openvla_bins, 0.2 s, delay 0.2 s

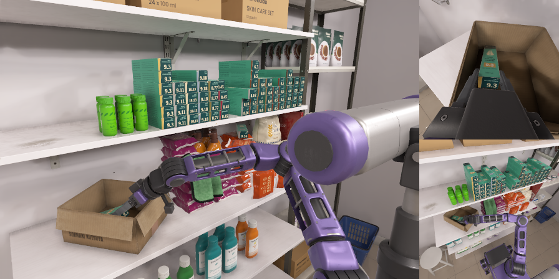R -283 224 789, -76 55 34, 24 -25 94, 43. Camera 1575, -1 -96 -26

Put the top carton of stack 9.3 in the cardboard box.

132 135 129 123 134 108 105
